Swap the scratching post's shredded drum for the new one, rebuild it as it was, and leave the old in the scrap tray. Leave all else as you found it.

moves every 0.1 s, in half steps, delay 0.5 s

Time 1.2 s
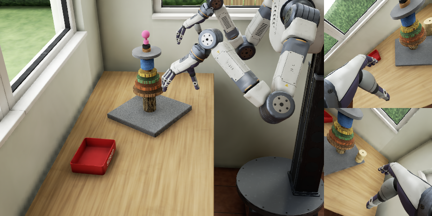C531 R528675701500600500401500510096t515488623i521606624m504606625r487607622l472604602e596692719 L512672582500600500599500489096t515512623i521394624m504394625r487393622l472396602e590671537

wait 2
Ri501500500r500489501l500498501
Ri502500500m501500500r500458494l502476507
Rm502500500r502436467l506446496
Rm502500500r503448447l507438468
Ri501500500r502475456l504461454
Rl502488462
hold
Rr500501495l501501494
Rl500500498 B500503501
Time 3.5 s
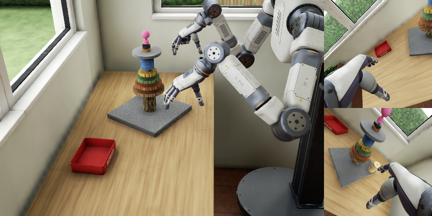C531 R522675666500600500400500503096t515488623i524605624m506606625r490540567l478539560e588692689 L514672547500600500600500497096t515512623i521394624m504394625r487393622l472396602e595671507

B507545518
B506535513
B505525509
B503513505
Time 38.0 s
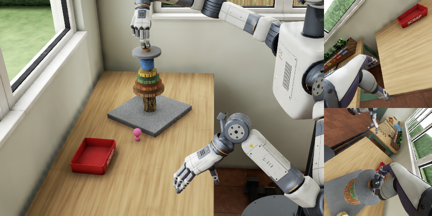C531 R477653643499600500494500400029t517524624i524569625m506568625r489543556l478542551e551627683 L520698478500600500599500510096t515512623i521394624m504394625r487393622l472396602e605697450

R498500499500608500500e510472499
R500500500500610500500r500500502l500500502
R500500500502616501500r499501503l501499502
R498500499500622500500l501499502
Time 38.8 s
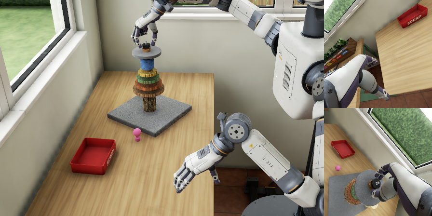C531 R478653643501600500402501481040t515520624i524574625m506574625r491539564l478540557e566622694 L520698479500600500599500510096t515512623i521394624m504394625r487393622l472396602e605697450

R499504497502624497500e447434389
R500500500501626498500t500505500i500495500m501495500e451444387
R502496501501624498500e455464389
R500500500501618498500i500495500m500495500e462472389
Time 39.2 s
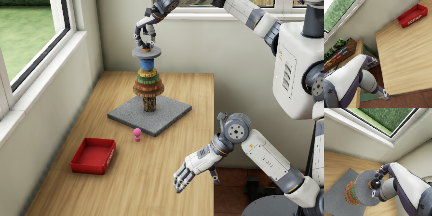C531 R478652643499600499425500566039t515520624i524574625m506574625r490540566l479539560e557614684 L520698479500600500599500510096t515512623i521394624m504394625r487393622l472396602e605697450

R498498499500578500500t500504500i500496500m500496500e477476418
Rt501504499i499498499m500498499r500500499
R502498501500506500500t502516496i499493498m500492497r500500497l500500498
Rt503526491i498487496m499486494
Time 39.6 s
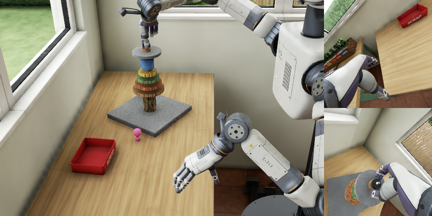C531 R478653643500600500488500599039t515520624i524574625m506574625r490540566l479539560e546604665 L520698479500600500599500510096t515512623i521394624m504394625r487393622l472396602e605697450

Rt502528490i498487496m499486495r500500497l501500497
R500500500500474500500r500500497
R502498501500430500500t501519494i499491498m500490497l501501497
R503498502500394500500t500515496i500493499m500492498r500500497e554464565
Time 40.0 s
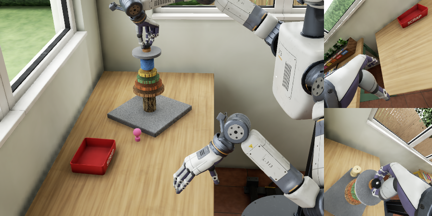C531 R477652642500600500552500585028t515525624i524568625m507569626r490540566l479539560e541600649 L520698478500600500599500510096t515512623i521394624m504394625r487393622l472396602e605697450

R503500502500378500500t500513497i500494499m500493498l500500498
R502500501500376500500m500494498r500501497l500500498e561504604
R502500501498374499500t499512497i499496499m500495498l500500498e558540621
R502500501498376499500t499511497r500501497l500501498e555568622
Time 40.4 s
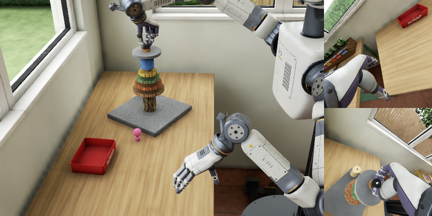C531 R477653643500600500551500586024t516527623i523566624m506567625r490540563l479539557e542599650 L520698478500600500599500510096t515512623i521394624m504394625r487393622l472396602e605697450

R501500503499376502500t499509498i499497499m500496499r500501498l500501498
R501500503499376502500
R501500503499374502500t499510498r500501499l500501499
R501500503499378502500t499511497i500496499r500501499
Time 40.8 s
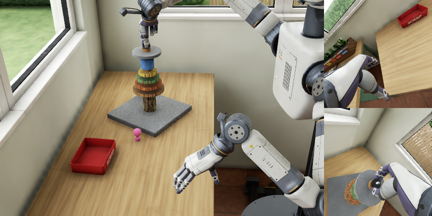C531 R478652642500600500475500597025t516526624i524566625m506567625r490540560l479540554e552595665 L520698478500600500599500510096t515512623i521394624m504394625r487393622l472396602e605697450

R499500502497384501500t498512497i500494499m500494498e532546540
R498500503497390501500r500501499
R497500501497394501500
R496500502499396502500e473548498
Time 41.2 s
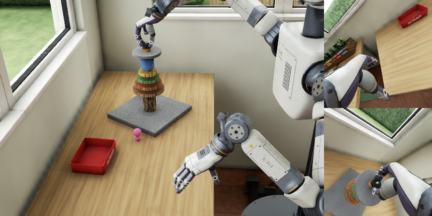C531 R478652642501600500412500547026t516526624i523567625m506567625r490541557l478541552e563608686 L520698478500600500599500510096t515512623i521394624m504394625r487393622l472396602e605697450

R496500502500390500500t499510498i499496499m500495499e450554482
R496500502498382499500t499508498i499497499m500496499
R497502501498376499500t499503499i500499499m500498499
R497500501497382498500t499499500i501500500m500501500
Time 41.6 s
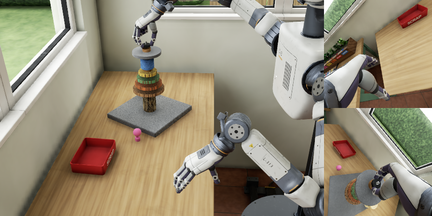C531 R478652642501600501402501479025t515526624i524566625m506568625r490542556l478542551e569617695 L520698479500600500599500510096t515512623i521394624m504394625r487393622l472396602e605697450

R498500499498448499500t499497500i500502500m500503500
R498500499498538499500t499495500i500504500m500505500e525500524
R502500501500600500500t498495500i499507500m500506500r500499504l500499503
R505500503498618499500t499496500r500499503
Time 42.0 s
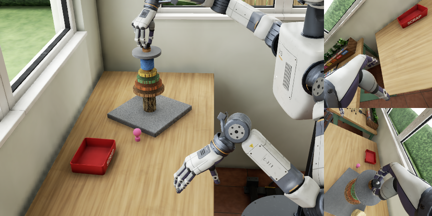C531 R478652643500600501449501414026t516526624i524566625m506568626r490543556l478542551e561626692 L520698479500600500599500510096t515512623i521394624m504394625r487393622l472396602e605697450

R503500499497618501500t500498500r500498507l501498506e564494545
R498500496499614502500r500499504l500499503
R498500496500610500500l500500503
R500500500500608500500r500500502l500500502e507474497
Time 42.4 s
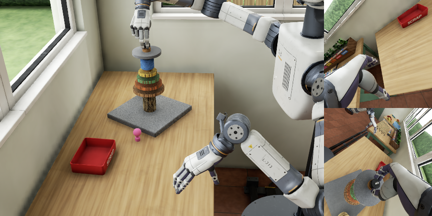C531 R477652642500600501482501402032t516522624i525569625m506570626r490543556l478542551e554627686 L520699478500600500599500510096t515512623i521394624m504394625r487393622l472396602e605697450

R500500500500610500500
R498500499500616500500r500500502
R498500499500622500500r500500502l501500501e453454451
R497500501500626500500
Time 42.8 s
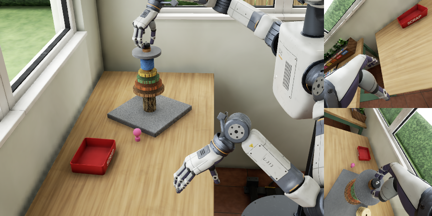C531 R478652643500600500424500435040t515519624i524574625m506574626r490541561l478540556e566625695 L520698479500600500599500510096t515512623i521394624m504394625r487393622l472396602e605697450

R497500501502626501500r500500502
R500500500501624498500l500499501e430462414
R501502498501626498500e437448402
R501502498501626498500e446440391
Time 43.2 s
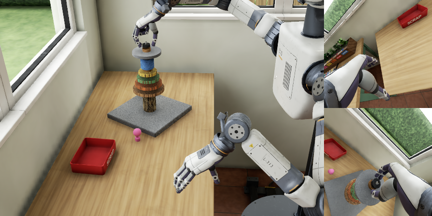C531 R478652643501600500401501512040t515519624i524574625m506575626r490541564l478540558e565620693 L520698479500600500599500510096t515512623i521394624m504394625r487393622l472396602e605697450

R500498500501626498500t500505500i500495500m500494500e450452389
R500498500501626498500e454464386
R500500500501614498500m500494500e463466387
R498498499500572500500t500504500i500496500m500497500
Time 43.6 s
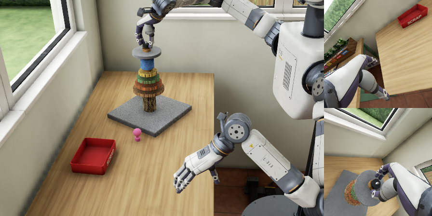C531 R478652643499600499441500581040t515519624i524574625m506575626r490541566l479539559e553612680 L520698478500600500599500510096t515512623i521394624m504394625r487393622l472396602e605697450

R498496499500530500500t499500500i499500500
Rt501515496i499493498m500492496r500500498l500501499e498500492
R502502501t502525492i498488496m499487494r500500497l501500497
Rt502515496i499493499m499492497l501501497
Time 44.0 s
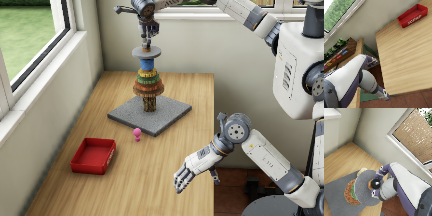C531 R478652643500600500512500599036t515521624i524572625m506572626r490541566l479539560e544603659 L520698478500600500599500510096t515512623i521394624m504394625r487393622l472396602e605697450

Rt502516496i499493499m500492498r500500497
R500498500500470500500t502519495i499491498m500490497r500500497l501500497
R499500502499426502500t502518495m500491497l500500498e536470540
R499500502499392502500t501515496i500493498m500492497r500500497l500500498
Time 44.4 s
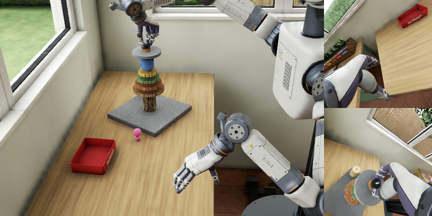C531 R478652643500600500552500585030t515524624i523569625m506569626r490541566l479539560e541600649 L520698478500600500599500510096t515512623i521394624m504394625r487393622l472396602e605697450

R499500502500378500500t501514496r499500497l500500498
R499502502500374500500l500501498e557516611
R497500501500376500500t501515496r500501497l500501498e555542619
R497500501497378501500e553566618
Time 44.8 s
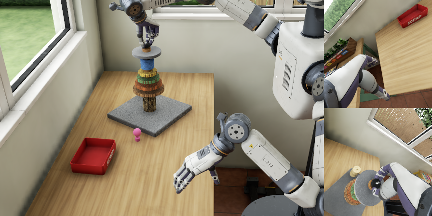C531 R478652643501600500547500588025t515526624i523567625m506567625r491541562l479540556e542599650 L520698478500600500599500510096t515512623i521394624m504394625r487393622l472396602e605697450

R498500499500378500500
R499500502500376500500t501515496i499495499m500494498r499501499l500501499
R500500500500376500500t501514497
R499500502497380501500r499501499l500501499
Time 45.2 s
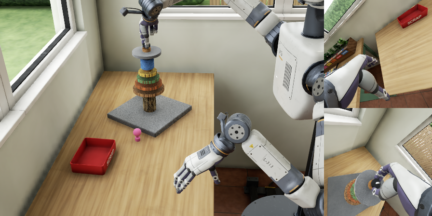C531 R478652643500600500472500596026t515526624i524567625m506567625r490540559l479540553e552596666 L520698478500600500599500510096t515512623i521394624m504394625r487393622l472396602e605697450

R497500501497384501500r500501499e529548538
R497500501499390502500t501513497
R498500499499394502500m500495499
R498500499500394500500t500512497i499495499e469544493
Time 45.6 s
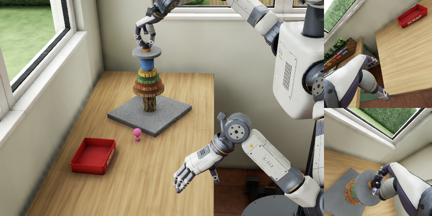C531 R478652643501600500416500554026t515526624i524566625m506566625r490541557l479541552e563608686 L520698479500600500599500510096t515512623i521394624m504394625r487393622l472396602e605697450

R498500499500390500500t499512497e443550478
R498502499498382499500t499509498i499496499m500496499
R498502499499376497500t499503499i500498499m500499499
R498500499499382497500t500499500i500501500m500501500
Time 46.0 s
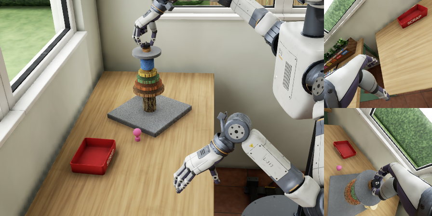C531 R478652643500600500405500469026t516526624i524567625m506566625r490542556l478542551e569618695 L520698479500600500599500510096t515512623i521394624m504394625r487393622l472396602e605697450

R499500497499454497500t500496500i500502500m500503500
R501502498499540497500t500494500i500504500m500505500e531496526
R506500501500598500500t499494500i500505500m500507500r500498503l500500502
R508498502500614500500t499497500r500498506l500499504
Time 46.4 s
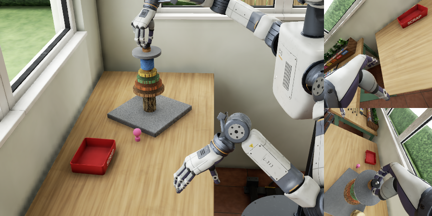C531 R478652643499600500450500414026t517526624i523567625m507566626r490543556l478542551e560626692 L520698479500600500599500510096t515512623i521394624m504394625r487393622l472396602e605697450

R501500498500616500500t499499500r500498506
R498502496500614500500t499500500r500500503l501498505
R498500496500612500500r500500502e528478512
R501498498500612500500r500500502
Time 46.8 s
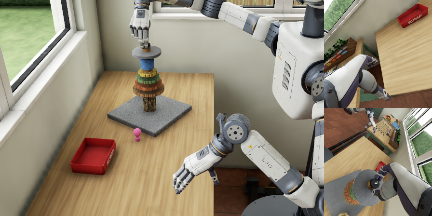C531 R477652642500600500481500402033t517522624i523570625m507570626r490543556l478542551e553626686 L520699478500600500599500510096t515512623i521394624m504394625r487393622l472396602e605697450

R501498498500612500500l500499502
R498500499500616500500r500500502l500500502
R498502499500618500500r500500502e455458454
R498500499502620501500r500500502
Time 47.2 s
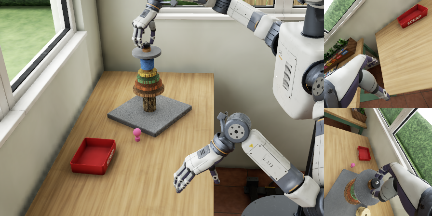C531 R477652643501600501419501442040t516519624i524574625m507575626r490540562l478541555e565626695 L520698479500600500599500510096t515512623i521394624m504394625r487393622l472396602e605697450

R500500500503620499500e436454427
R500500500501620498500t500502500i500498500m500497500
R498502499501618498500t500505500i500495500m500494500e440450406
R498502499501618498500e449442398
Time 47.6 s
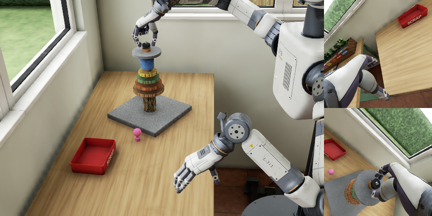C531 R478652643501600500401501512040t515519624i523574625m507575626r490540564l478539559e564620693 L520698479500600500599500510096t515512623i521394624m504394625r487393622l472396602e605697450

R501498498501586498500t500504500i500496500m500495500e467452419
R503496499501546498500t500504500i500497500
hold
Rt500504499m499496498
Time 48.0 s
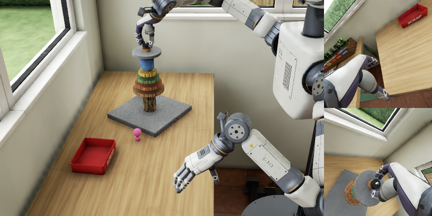C531 R478652643499600499439500579040t515519624i523574625m507574626r490540566l478540559e554612680 L520698478500600500599500510096t515512623i521394624m504394625r487393622l472396602e605697450

Rt501513497i499494499m499492497r500500497l501500498
R500502500500494500500t501521494i499491497m499490496
R502500501500482500500t501519495r500500497l501500497
R503500502500464500500i499491498m500489497r500500497
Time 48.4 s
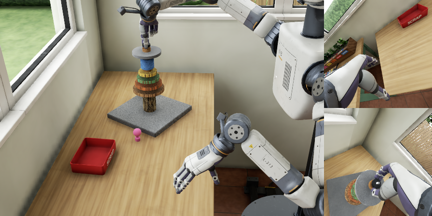C531 R477652642500600500493500600030t516524624i524568625m507569626r490540566l478540559e547604666 L520698478500600500599500510096t515512623i521394624m504394625r487393622l472396602e605697450

R502500504500446500500i499492498m500490497l500500498
R501500503500428500500t499516496i499493499m500492498r500500497l500500498e542502555
R501500503500410500500t498514496i499494498r500500497l500500498
R502500501500394500500t497512497i500496499m500495498l500501498
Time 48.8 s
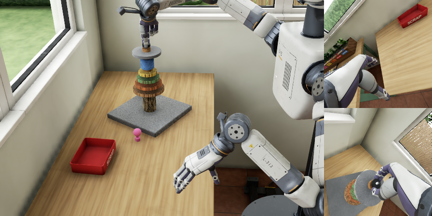C531 R477652643500600500493500600025t516526624i523566625m506567625r490540564l479540558e547604666 L520698478500600500599500510096t515512623i521394624m504394625r487393622l472396602e605697450

R501500503497386501500t497509498i500497499m500496499r500501497l500501498e565538583
R501500503497384501500t496508498l500501498
R501500503499384502500t496507498i499498499m501496499l500501498
R501502503499384502500m501497499r500501499
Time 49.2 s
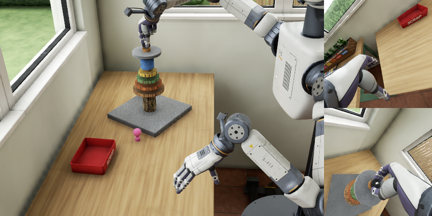C531 R478652643500600500461500592025t518526624i523566625m506566625r490540561l479540555e552604673 L520698478500600500599500510096t515512623i521394624m504394625r487393622l472396602e605697450

R501502503499388502500r500502499e532542536
R501500503499390502500t497509498i500496499m500495498
R500500504499392502500t498512497i500494499m499493498
R500500504498394499500t498514496i499493498m499491497r499501500
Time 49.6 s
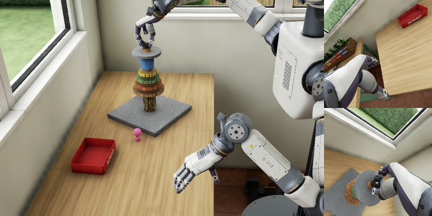C531 R478652643501600500410501543026t517526624i524566625m506566626r490541558l478541553e562610687 L520698478500600500599500510096t515512623i521394624m504394625r487393622l472396602e605697450

R500500504498392499500
R498500503497388501500t498511498i499494499m500493498
R498500503497384501500t499504499i500498500m500497499r501500500
R499500502497394501500t500499500i500501500m500501500
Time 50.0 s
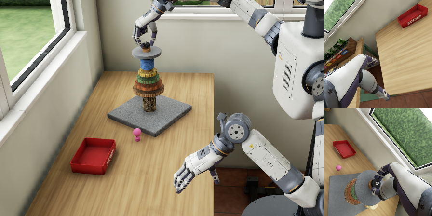C531 R478652642500600501405501470026t516526624i524567625m507568626r490542556l478541551e568619695 L520698478500600500599500510096t515512623i521394624m504394625r487393622l472396602e605697450

R499502502500456500500t500496500i500503500m500503500
R499500502500532500500t499495500i500504500m500505500
R501498503500582500500t499494500i500506500m500506500r499499502l500499503e557498548
R503498502500598500500t499496500i500506500r500497504
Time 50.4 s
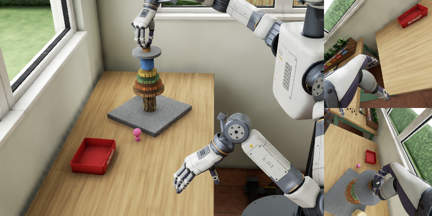C531 R478652643501600501448501414025t516527624i524567625m506567626r490543556l478541551e562623692 L520698478500600500599500510096t515512623i521394624m504394625r487393622l472396602e605697450

R501500498500600500500i500503500r499498506
R499500497500600500500r500499503l501498503e545488527
R499500497499602502500i500499500r500500502l501498503
R501498498499600502500t499504500i500496500m500494499r500500504l501499505
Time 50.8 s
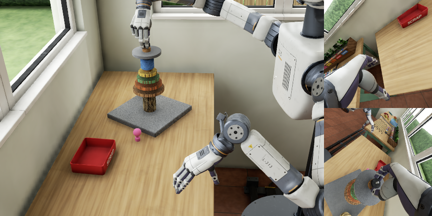C531 R477652643500600501478501402032t516524624i524570625m506571626r491543556l478541551e555624687 L520699478500600500599500510096t515512623i521394624m504394625r487393622l472396602e605697450

R500500500499600502500i500495500e502470492
R498500499500598500500i500495500
R498500499500568500500t500503500i500495500m500496500
R498498499t500503500
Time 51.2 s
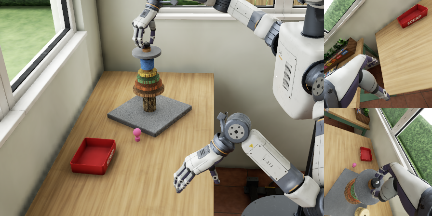C531 R478652643501600501423501437040t516520624i524575625m506575626r490540562l478540555e566623695 L520698479500600500599500510096t515512623i521394624m504394625r487393622l472396602e605697450

R499500502500508500500
Rt501510498i499496499m500496498r500500499l500500499
Rt502521494i498490497m500491496r500500497l500500497
Rt502526491i498488496m500489495l501500497
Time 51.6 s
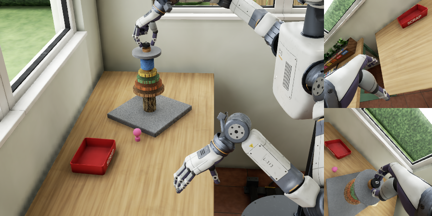C531 R478652643500600500401500490032t515523624i524571625m506570625r490540565l479539559e567618694 L520698479500600500599500510096t515512623i521394624m504394625r487393622l472396602e605697450

R500500500500482500500t502523493m500490496r500500497
R500500500498448499500t502524493i498488497m499489497r500500497l501501497
R500500500498416499500t502523493m499489496
R500500500500402500500t502521494i499489498m500490497r500500497e511522513
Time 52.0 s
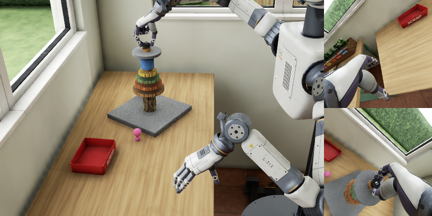C531 R478652643500600500401500512028t515524624i524568625m506567625r490541566l479539560e566617693 L520698479500600500599500510096t515512623i521394624m504394625r487393622l472396602e605697450

R500500500499400502500t501517495i499491498m500492497r500501497l500500498
R500500500500400500500t500514496i499492498m500493498l500500498
R500500500500398500500t499510497i499494498m500495498r500501497l500500498
R500500500500396500500t499508498i499495499m500496499l500501498
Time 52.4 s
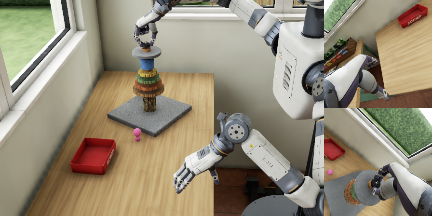C531 R478652643500600500400500498025t515526624i524567625m506566624r490540562l479539556e567618694 L520698478500600500599500510096t515512623i521394624m504394625r487393622l472396602e605697450

R500500500499396502500t499508499r499501498
R500500500499398502500t500510498i499494499m500494499e430496442
R500498500500416500500t501511497m500494498r499502499l500501499
R500494500500452500500t501510497
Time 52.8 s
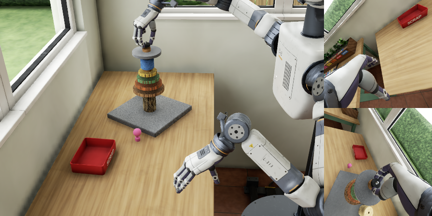C531 R478652643500600500422500438025t516526624i524567625m506567625r490541558l479540553e566622695 L520698479500600500599500510096t515512623i521394624m504394625r487393622l472396602e605697450

R502494501500482500500t501509498i500495498m500495498
hold
R502498501t501511498
R500498500t501513497i499494499m500493498
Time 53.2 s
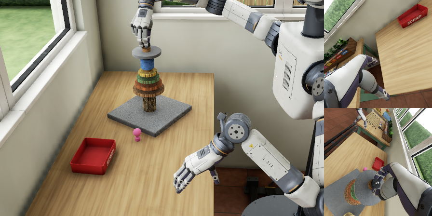C531 R478652643500600500479500402026t514526624i524567626m506567625r490542556l479541551e555624687 L520698479500600500599500510096t515512623i521394624m504394625r487393622l472396602e605697450

Rt502514496i499493498
Rt502515496i499492498m500492497
R500500500t502514497
R500498500
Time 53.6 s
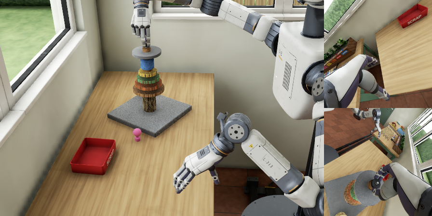C531 R478651643500600499501499400026t514525624i524567625m506567625r490543556l478542551e550623682 L520698479500600500599500510096t515512623i521394624m504394625r487393622l472396602e605697450

R500490500t501512497i499493499m500493498
R502476501i499494499
R502464501t501512497m500494498
R502458501t501510498i499495499m500494498
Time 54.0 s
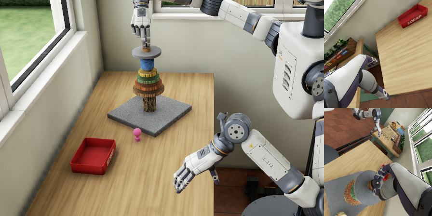C531 R478651643500600500500500400025t514526624i524567625m506567625r490543556l478542551e550623682 L520698478500600500599500510096t515512623i521394624m504394625r487393622l472396602e605697450

R502468501t502508499m500495499
Rt501507499i499496499
Rm499496499
Rt501506499i499498499m500497499r500499501l500500501
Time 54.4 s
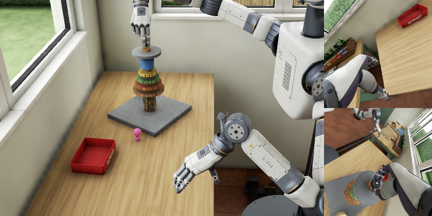C531 R478649643500600500500500400026t514526624i525566625m506567625r490543556l478542551e550622681 L520698479500600500599500510096t515512623i521394624m504394625r487393622l472396602e605697450

Rt501504499m500498499r500499502l501499502
R503498495t500503499i499499499r500499503l501499503
R514490485500504500500t500504499r500499504l501499503
R530490469500510500500t500508499i500497500m500497499
